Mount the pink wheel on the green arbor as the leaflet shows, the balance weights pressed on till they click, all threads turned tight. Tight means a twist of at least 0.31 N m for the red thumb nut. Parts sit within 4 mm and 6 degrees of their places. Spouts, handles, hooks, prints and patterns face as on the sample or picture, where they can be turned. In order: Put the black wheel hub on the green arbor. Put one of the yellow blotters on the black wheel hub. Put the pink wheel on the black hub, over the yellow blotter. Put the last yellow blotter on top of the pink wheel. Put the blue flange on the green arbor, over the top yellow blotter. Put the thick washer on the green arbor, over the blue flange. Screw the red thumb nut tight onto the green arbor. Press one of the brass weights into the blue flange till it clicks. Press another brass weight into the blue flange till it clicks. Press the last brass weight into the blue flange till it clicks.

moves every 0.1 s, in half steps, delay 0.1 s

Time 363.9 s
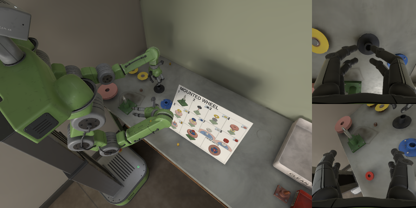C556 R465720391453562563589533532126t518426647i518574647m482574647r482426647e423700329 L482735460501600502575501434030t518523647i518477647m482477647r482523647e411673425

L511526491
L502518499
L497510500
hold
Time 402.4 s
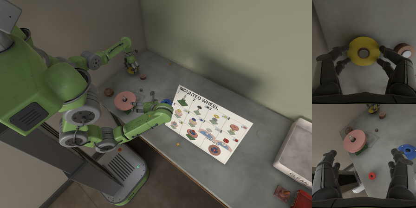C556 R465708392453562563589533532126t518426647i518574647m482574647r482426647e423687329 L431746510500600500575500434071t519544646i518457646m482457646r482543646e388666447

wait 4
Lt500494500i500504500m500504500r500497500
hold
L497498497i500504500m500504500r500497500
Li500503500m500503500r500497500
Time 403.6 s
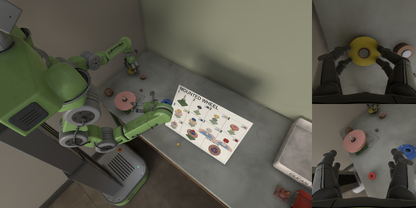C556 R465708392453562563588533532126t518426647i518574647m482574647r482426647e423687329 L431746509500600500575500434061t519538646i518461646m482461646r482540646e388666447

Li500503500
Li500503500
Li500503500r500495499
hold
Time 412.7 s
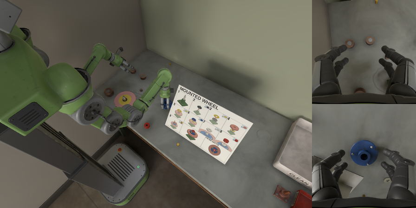C556 R497745423500600500511500599090t518447646i518553646m482553646r482447646e450687361 L429713483543583535563500422082t519549646i518451647m482451647r482549646e357682401

hold
hold
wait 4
R500508497
R500520497
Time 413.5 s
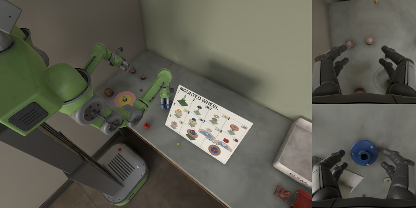C556 R497745423500600500511500599090t518447646i518553646m482553646r482447646e450687361 L429713483543583535563500422082t519549646i518451647m482451647r482549646e357682401

R499526498
R499528498
R499522498
R499512498
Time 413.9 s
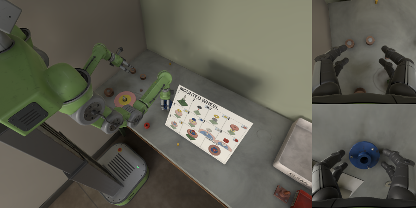C556 R497750423500600500511500599090t518447646i518553646m482553646r482447646e450688361 L429713483543583535563500422082t519549646i518451647m482451647r482549646e357682401

R500504500
hold
hold
hold
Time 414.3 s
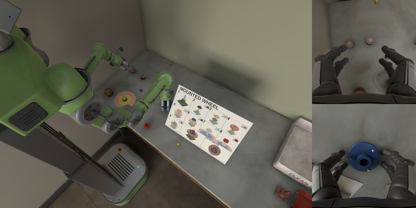C556 R497752423500600500511500599090t518447646i518553646m482553646r482447646e450688361 L429713483543583535563500422082t519549646i518451647m482451647r482549646e357682401

Rt500504500i500497500m500496500r500503500
Rt500510500i500491500m500491500r500509500
Rt500512500i500488500m500487500r500512500
Ri500487500m500487500r500513500
Rt500500501i500494500m500495500r500505500
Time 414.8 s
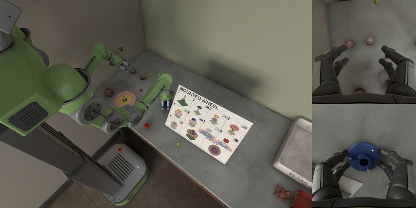C556 R497752423500600500511500599073t518457646i518545646m482544646r482455646e450688361 L429713483543583535563500422082t519549646i518451647m482451647r482549646e357682401

Ri500490500m500490500r500510500
Rt500516498i500469494m500468494r500532494
Rt500532492i500450484m500451483r500550483
Rt500536490i500447480m500448479r500556479
hold
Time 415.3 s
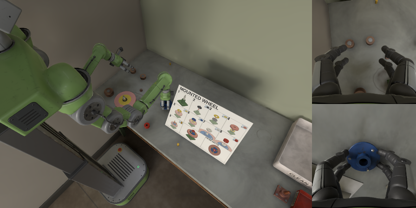C556 R497752423500600500511500599067t519458647i518541646m482540646r482457646e450688361 L429713483543583535563500422082t519549646i518451647m482451647r482549646e357682401

hold
R492478497m500448479
R483454496500502500500
R463430500502506499500
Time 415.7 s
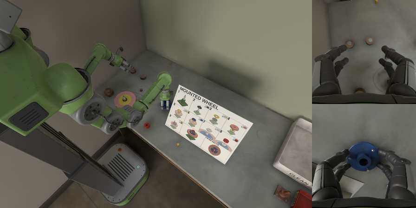C556 R496749422500600500511500599067t520459646i518541646m482540646r482457646e450688361 L429713483543583535563500422082t519549646i518451647m482451647r482549646e357682401

R439420500500510500500
R419422501500512500500
R411432500500514500500
R407442499500516500500
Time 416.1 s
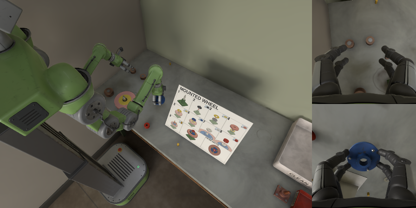C556 R482735422500600500519500598067t520459646i518541646m482540646r482457646e444689358 L429713483543583535563500422082t519549646i518451647m482451647r482549646e357682401

R405444500500518500500
R402448500500520500500
R402450500501520502500
R401452498500518503500t498533491i501449481m501449480
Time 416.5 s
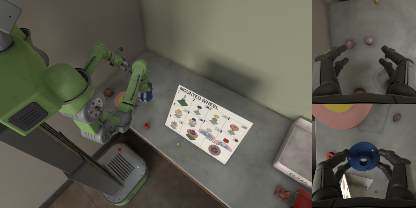C556 R462724422501600500532499595067t520459646i518541646m482540646r482457646e437688354 L429713483543583535563500422082t519549646i518451647m482451647r482549646e357682401

R401452498498518501500
R402454497500516500500
R408458497501512502500i501448480m501448479r501554479
R416470498501510502500
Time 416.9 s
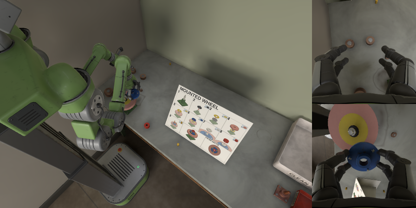C556 R441715422501600500543499590067t519458646i518541646m482540646r482457646e431682351 L429713483543583535563500422082t519549646i518451647m482451647r482549646e357682401

R429482500501508502500
R449500499501506502500e489494496
R469516498e495500494
R485518497498502501500
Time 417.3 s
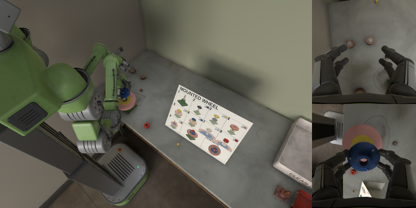C556 R428714422501600500548499588067t519458646i518541646m482540646r482457646e428678350 L429713483543583535563500422082t519549646i518451647m482451647r482549646e357682402

R496512498
R500506497
R500502497
Rt499534490i501448480m501448479r501554479
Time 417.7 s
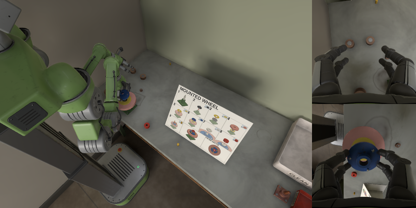C556 R427717422500600500549500587067t519458646i518541646m482540646r482457646e427679349 L429713483543583535563500422082t519549646i518451647m482451647r482549646e357682401

R499498498i501448480m501448479r501554479
Ri501448480m501448479r501554479
Ri501448480m501448479r501554479
Rt499533491i501449481m501449480r501554480
R499502496i502449481m501449480r501554480
R499508496i502449481m502449480r502553480
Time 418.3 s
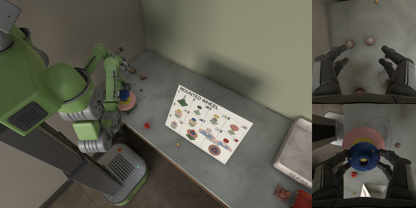C556 R427717422500600500549500587067t520459646i518541646m482540646r482458646e427680349 L429713483543583535563500422082t519549646i518451647m482451647r482549646e357682401

R497518497t498533491i502449481m502449480r502553480e498506491
R499524498i502449481m502449480r502553480
R500528497i502449481m502449480r502553480
R500528497i502449481m502449480r502553480
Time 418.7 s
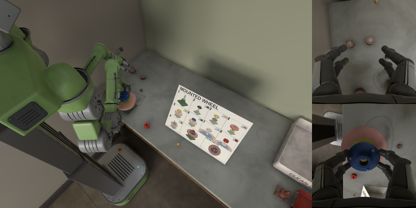C556 R427721422500600499549500587067t519459646i518541646m482540646r482458646e427681348 L429713483543583535563500422082t519549646i518451647m482451647r482549646e357682401

R497526497i502449481m502449480r502553480
R497520497i502449481m502449480r502554480
R499512498i502449481m502449480r502554480
R500508500i502449480m502449479r502554479
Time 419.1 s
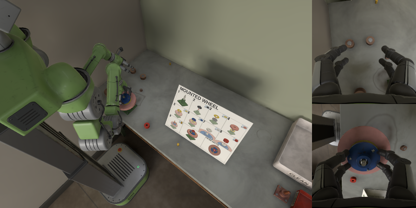C556 R427728422500600499549500587067t519459646i518541646m482540646r482457646e427684347 L429713483543583535563500422082t519549646i518451647m482451647r482549646e357682401

Ri502449480m502449479r502554479
Ri502449480m502449479r502554479
Ri502448480m502448479r502554479
Ri502448480m502448479r502554479
R499498498t499526494i502459488m502459487r502543487
Rt500509499i501485498m501485498r501516498
Rt500499500i500501500m500501500r500500501
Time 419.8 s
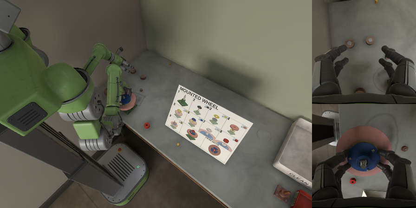C556 R427729422500600500549500587067t519458646i518541646m482540646r482457646e427685347 L429713483543583535563500422082t519549646i518451647m482451647r482549646e357682401

Rt500499500i500501500m500501500r500499500
Rt500499500i500501500m500501500r500499500
Rt500499500i500501500m500502500r500499500
Rt500495500i500505500m500506500r500496500
Rt499490500i500511500m500512500r500491500
R500500497t499492500i500509500m500509500r500491500
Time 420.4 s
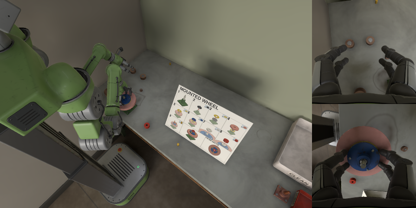C556 R427729422500600500549500587078t520452646i518546646m482546646r482452647e427685347 L429713483543583535563500422082t519549646i518451647m482451647r482549646e357682401

Rt499496500i500505500m500505500r500496500
Ri500501500m500501500r500501500
Rt500501500r500502500
Rr500501500
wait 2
Lt500501500i500498500m500498500r500502500
Lt500507502i500492501m500492501r500508501
Lt500514502i500484501m500484501r500516501
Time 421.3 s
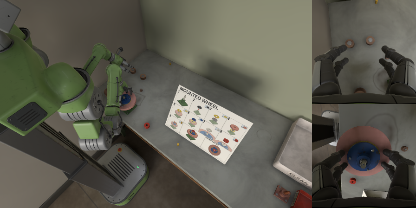C556 R427729422500600500549500587090t519447646i518553646m482553647r482447647e427685347 L429713483543583535563500422084t519550646i518450647m482450647r482550647e357682401

Lt500518501i500479500m500479500r500521500
Lt500516499i500483499m500483499r500517499
Lt500510499
hold
